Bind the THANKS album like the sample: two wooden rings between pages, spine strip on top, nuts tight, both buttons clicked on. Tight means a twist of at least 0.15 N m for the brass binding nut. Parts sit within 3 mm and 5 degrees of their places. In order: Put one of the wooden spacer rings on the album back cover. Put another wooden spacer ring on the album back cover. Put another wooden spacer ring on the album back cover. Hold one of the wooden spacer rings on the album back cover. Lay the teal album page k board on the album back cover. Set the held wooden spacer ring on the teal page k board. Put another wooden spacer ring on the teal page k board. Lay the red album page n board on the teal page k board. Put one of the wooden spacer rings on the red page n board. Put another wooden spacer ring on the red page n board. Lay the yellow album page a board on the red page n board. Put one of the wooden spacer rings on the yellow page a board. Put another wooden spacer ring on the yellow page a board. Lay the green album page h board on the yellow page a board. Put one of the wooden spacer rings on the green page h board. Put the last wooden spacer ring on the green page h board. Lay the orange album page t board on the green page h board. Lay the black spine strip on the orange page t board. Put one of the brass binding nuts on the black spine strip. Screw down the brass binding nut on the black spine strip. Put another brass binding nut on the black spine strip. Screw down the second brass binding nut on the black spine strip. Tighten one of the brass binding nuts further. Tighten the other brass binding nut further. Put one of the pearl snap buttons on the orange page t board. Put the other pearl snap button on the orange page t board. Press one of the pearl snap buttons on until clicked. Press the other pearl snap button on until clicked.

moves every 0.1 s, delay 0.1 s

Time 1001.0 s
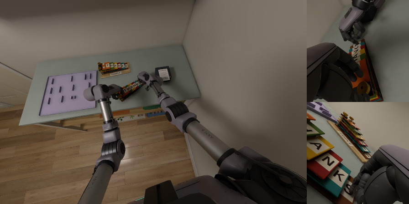C569 R472694372473594523428465560000t521544580i520539620m505543575r489540566l473537560e528621280 L436676328500600500455500411032t515477624i523430625m505430625r489460566l473462559e453640236 E483569

Ri500503502 L500509499500489501500
L499506499500496500500
Ri500502502 L500503499500499500500
hold
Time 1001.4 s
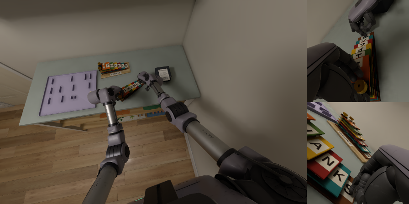C569 R472694372473593523428464560000t521544580i520538620m505543575r489540566l473537560e528622280 L436678328500600500461500408032t515477624i523430625m505430625r489460566l473462559e456641234 E483569

Ri500502501
Ri500503501 Lt500498500i500502500m500502500
L500501499t500495500i500505500m500505500
Ri500503502 L500502500m500505500
L500502500500501500500t500495500i500505500m500505500
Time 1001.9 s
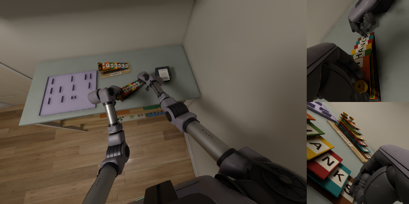C569 R472694372473593523428464560000t521544580i520538620m505543575r489540566l473537560e528622280 L436678328500600500460500408024t515473624i522434625m505434625r489460566l473462559e456641234 E483569

Lt500496500i500505500m500505500
Lt500501500i500505500m500505500
L500500499500501500500i500505500m500505500
Ri500504502 Lt500491498i500504499m500503499
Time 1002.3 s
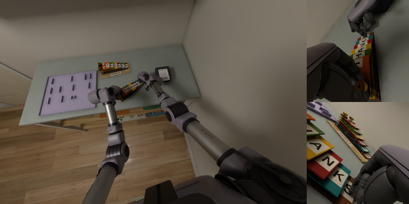C569 R472693372473593523428464560000t521544580i520537620m505543575r489540566l473537560e528622280 L436678329500600500459500409020t515474625i522439626m505439626r489460566l473462559e456641235 E483569

L499501499500503500500t502473491i499510496m500510495r500500498l500500498
Ri500505502 L499501498500511500500t503466487i499514494m500513493r500500497
L500500499500521500500t503469487m500514493l500500497
L500500499499525500500t502467485i499517493m500516492r500500497
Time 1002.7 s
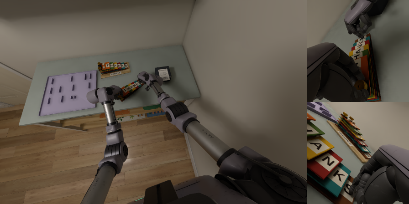C569 R472694372473593523428464560000t521544580i520538620m505543575r489540566l473537560e528622280 L436678328500600500446500416015t518469624i522439625m505439625r489460563l473462557e452640236 E483569

L500500499499523500500t501464483i498520492m500517491r500500497l500500498
L501500499500522500500t500461480i498522490m500519489l500500498
L501500499500520499500m500519490r500500497l500500498
Ri500504502 L501500499500513499500l500499498
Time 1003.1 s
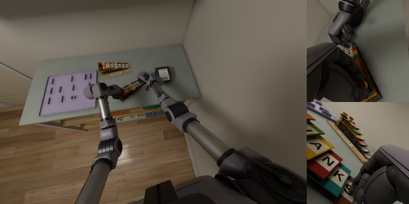C569 R472694372473593523428464560000t521544580i520538619m505543575r489540566l473537560e528622280 L436678328500600500423500436014t518468624i522438625m505440625r489460560l473462555e446636242 E483569

Lt500465484i498521492m500516492r500499497l500499498
Ri500503502 Lt500462480i498523490m500517490l500499498
Ll500499498
Lt499470487i499518493m500513493r500499499
Lt499489497i500506498m500505498r500500501l500500501
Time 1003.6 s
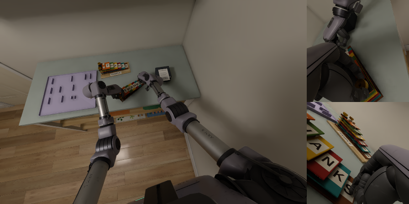C569 R472694372473593523428464560000t521544580i520538620m505543575r489540566l473537560e528622280 L436678328500600500420500440014t518468624i522438625m505441625r488459557l472461552e446635242 E483569

Lt500501500i500499500m500499500
Lr500501501
Lt500500499m500499500
L500500499t500500499i500499500m500499500
Lt500502500i500497500m500497500
Lt499505500i501493500m500492500r500500502l500501502
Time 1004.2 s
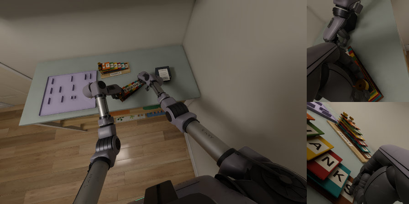C569 R472694372473593523428464560000t521544580i520538620m505543575r489540566l473537560e528622280 L436678328500600500420500440020t518472624i522435626m505438625r488460558l473461553e446635243 E483569

Lt498506501m500491500r500500505l500501504
Lt497504500i500497500m500494500r500501506l500501504
Lt498501500m500498500r500500505l500501504
Lr500500503
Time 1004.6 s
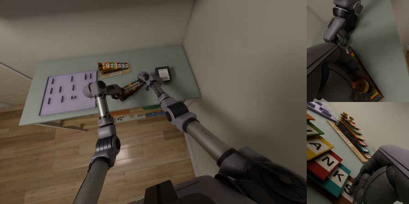C569 R472694372473593523428464560000t521544580i520538620m505543575r489540566l473537560e528622280 L436678328500600500420500440033t516477624i523430626m505429625r489460564l473462558e445635243 E483569

L500500499r500500502
Ll500500501
hold
hold
R501501496 L500490499
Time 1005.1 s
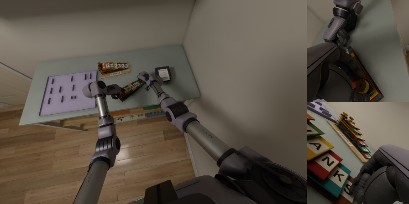C569 R472694372473593523428464560000t521544580i520538620m505543575r489540566l473537560e528622280 L436678328500600500420500440032t515477624i523430626m505430625r489460566l473463559e445635243 E483569

R502496495499499499500 L500480499
R501491495 L500476499
R500486499i500503502 L500480500
R499486502i500506503 L501487501
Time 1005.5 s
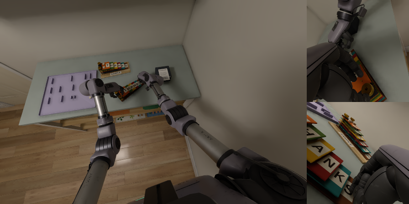C569 R472690371473594522428466560000t521544580i520542622m505543575r489540566l473537560e528626276 L436669328500600500420500440032t515477624i523430626m505430625r489460566l473463559e446634244 E483569

R498485502
R499479502
R499472501
R500463500i500502501
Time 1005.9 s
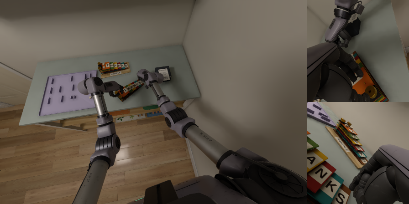C569 R472682371473594522428466560000t521544580i520545624m505543575r489540566l473537560e527628273 L436668328500600500420500440032t515477624i523430626m505430625r489460566l473463559e446634244 E483569

R500459500
R500457500
R502463500
R512480499499502500500
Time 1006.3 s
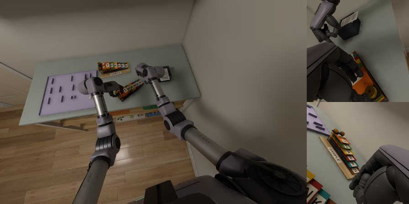C569 R472665371473594522428465560000t521544580i520547625m505543575r489540566l473537560e526629271 L436668329500600500420500440032t515477624i523430626m505430625r489460566l473463559e446634244 E483569

R525500497497504499500
R542512492495506499500
R555513489494508499500 L500500499
R560513485494509498500
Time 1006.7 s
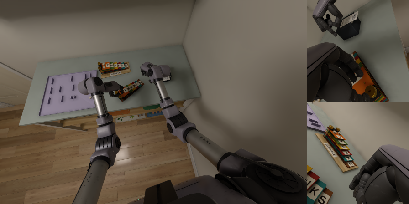C569 R487667368476595519433470567000t521544580i520548625m505543575r489540566l473537560e533636266 L436668328500600500420500440032t515477624i523430626m505430625r489460566l473463559e446634244 E483569

R560511481494510497500
R559509476494509497500
R558506473494509497500
R556503470494508496500
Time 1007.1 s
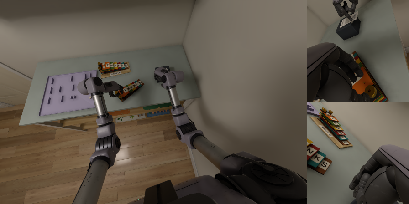C569 R511671359482597514441478578000t521544580i520548625m505543575r489540566l473537560e547645257 L436668328500600500420500440032t515477624i523430626m505430625r489460566l473463559e446634244 E483569

R554500467494508496500
R551497463495508496500
R549495459495507495500
R544492456495506495500
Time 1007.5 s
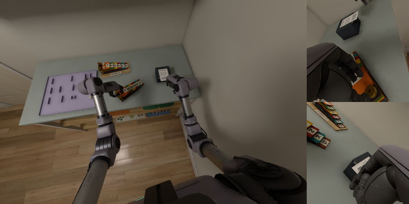C569 R533670343489599509449487585000t521544580i520548625m505543575r489540566l473537560e563651244 L436668328500600500420500440032t515477624i523430626m505430625r489460566l473463559e446634244 E483569

R540488454495506495500
R537485451495506494500
R532484451495505494500
R524485459496503495500
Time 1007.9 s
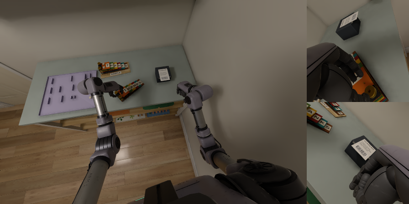C569 R549663322497600503456496590000t521544580i520548625m505543575r489540566l473537560e579652231 L436668328500600500420500440032t515477624i523430626m505430625r489460566l473463559e446634244 E483569

R517488469496502496500
R509493483
hold
hold
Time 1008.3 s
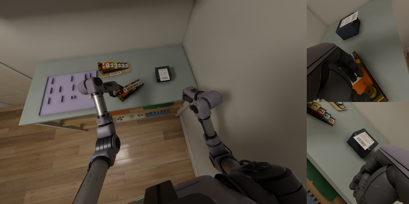C569 R553661315500600500457500591000t521544580i520548625m505543575r489540566l473537560e586650226 L436668328500600500420500440032t515477624i523430626m505430625r489460566l473463559e446634244 E483569

hold
hold
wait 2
R501501500
hold
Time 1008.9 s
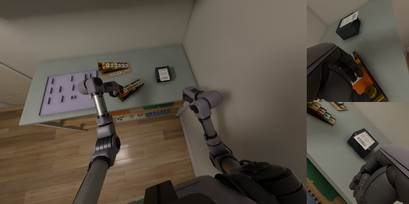C569 R553661315500600500457500590000t521544580i520548625m505543575r489540566l473537560e586650226 L436668328500600500420500440032t515477624i523430626m505430625r489460566l473463559e446634244 E483569

hold
hold
hold
B499503493
B497508482
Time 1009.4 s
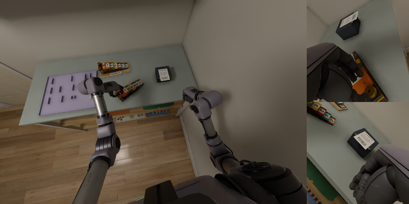C569 R553661315500600500458500591000t521544580i520548625m505543575r489540566l473537560e587650225 L437668329500600500420500440032t515477624i523430626m505430625r489460566l473463559e446634244 E483569

B496515468
B494521455
R499500500 B493526444
B492530435
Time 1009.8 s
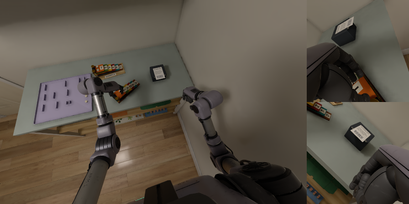C569 R556658315500600500460500592000t521544580i520548625m505543575r489540566l473537560e587647224 L439666332500600500418500442032t515477624i523430626m505430625r489460566l473463559e446631247 E483569

B491534428
B490536422
B490538418
B491537420
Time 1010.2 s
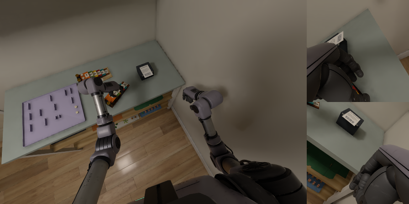C568 R558658314500600500462500593000t521544580i520548625m505543575r489540566l473537560e587647223 L442666333500600500417500444032t515477624i523430626m505430625r489460566l473463559e447631248 E483569

B491536423
B491534426
B492530434
B493526443
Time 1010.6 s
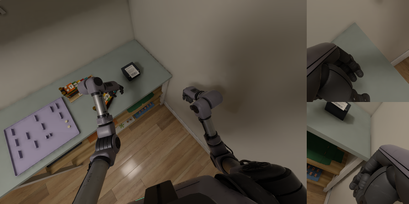C569 R557658314500600500461500592000t521544580i520548625m505543575r489540566l473537560e588647224 L441666332500600500418500443032t515477624i523430626m505430625r489460566l473463559e447631248 E483569

B494521454
B496515468
B498509481
L500500501
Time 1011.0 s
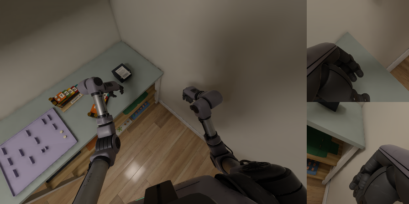C569 R555659318500600500457500590000t521544580i520548625m505543575r489540566l473537560e589648228 L438666330500600500420500440032t515477624i523430626m505430625r489460566l473463559e448631246 E483569

hold
hold
hold
hold
Li500499500m500501500
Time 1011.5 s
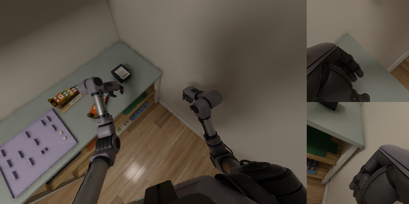C569 R554658318500600500456500590000t521544580i520548625m505543575r489540566l473537560e589648230 L437666330500600500421500439032t515477624i523430626m505430625r489460566l473463559e448632246 E483569

Lt500506502i501492502m500507496
Lt499518502i502480502m500518482
Lt500529500i503472500m500525464
Lt500528497i503475497m500518457
Lt500519497m500506473
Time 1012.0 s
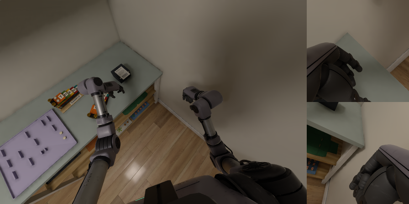C569 R554658318500600500456500590000t521544580i520548625m505543575r489540566l473537560e589648230 L437666330500600500421500439060t515504625i525401626m505456589r489460566l473463559e448632246 E483569

Lm500502489
Lm500500495
hold
hold
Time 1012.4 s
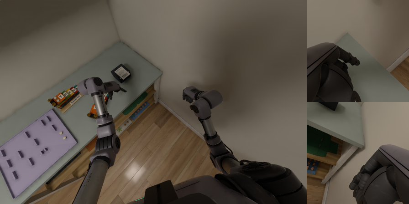C569 R554658318500600500456500590000t521544580i520548625m505543575r489540566l473537560e589648230 L437666330500600500421500439070t515512623i526398626m505457576r489460566l473463559e448632246 E483569

hold
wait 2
L487500492500496500500t500494501i500501500
L472500482500491500500t500490501i499504500
L456501473500487500500t500488501i499507500
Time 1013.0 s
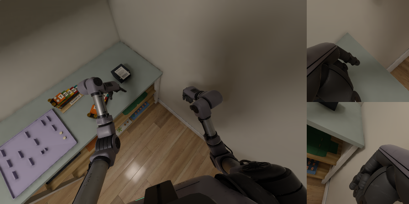C569 R555658319500600500456500590000t521544580i520548625m505543575r489540566l473537560e589648230 L434666328500600500423500436066t515509624i525400626m505456575r489460566l473463559e445634242 E483569

L451500470500485500500t500489499i499506499
L448500468500484500500t500489494
L448500467500484500500t500489489i499505497
L447501467500484500500t500490486i499508493
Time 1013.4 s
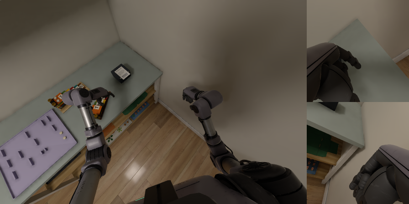C569 R554658318500600500456500590000t521544580i520548625m505543575r489540566l473537560e589648230 L412666314500600500441500419043t515491619i524410625m505456575r489460566l473463559e430639227 E483569

L448500468500484500500t500490490i499510489
L447501468500483500500t500490494i499509486
L448502468500484500500t500490498i499509490
L448504468500484500500i499509495
